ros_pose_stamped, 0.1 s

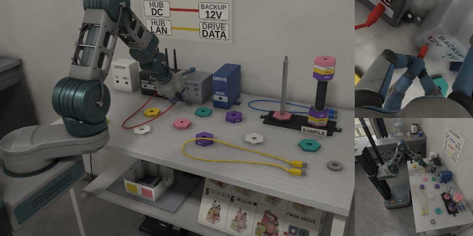R 662 -124 840, 62 1 -79, -7 -99 -7, 0, tips 0 -5 153, 125 0 136, 0 8 157, 12 0 139. Base. Camera -444 -808 1442, 75 48 -47, 50 -86 -7
pose: {position: {x: 0.6622, y: -0.1243, z: 0.8403}, orientation: {x: -0.944, y: 0.046, z: -0.327, w: 0.022}}
gripper: {position: 0.0000}
thumb: {thumb_x: 0.0000, thumb_y: -0.0046, thumb_z: 0.1533}
index: {index_x: 0.1253, index_y: 0.0000, index_z: 0.1365}
middle: {middle_x: 0.0000, middle_y: 0.0077, middle_z: 0.1565}
ring: {ring_x: 0.0123, ring_y: 0.0000, ring_z: 0.1389}
base: {forward: 0.0000, left: 0.0000, turn_left: 0.000}

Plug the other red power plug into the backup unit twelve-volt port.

pose: {position: {x: 0.6632, y: -0.1242, z: 0.8412}, orientation: {x: -0.944, y: 0.045, z: -0.327, w: 0.022}}
thumb: {thumb_x: 0.0000, thumb_y: 0.0125, thumb_z: 0.1399}
index: {index_x: 0.1253, index_y: 0.0000, index_z: 0.1364}
middle: {middle_x: 0.0000, middle_y: -0.0088, middle_z: 0.1462}
ring: {ring_x: -0.0060, ring_y: 0.0000, ring_z: 0.1532}
base: {forward: 0.0002, left: 0.0000, turn_left: 0.000}
